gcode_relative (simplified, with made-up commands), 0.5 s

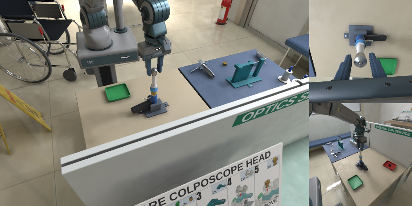R 575 189 217, -1 0 -100, 22 -98 0, 35. Base. Camera 1160 16 676, -66 20 -72, 28 96 1

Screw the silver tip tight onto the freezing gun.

G91 G1 X0.0 Y0.0 Z0.0 A-0.1 B0.0 C-0.1 S0.3
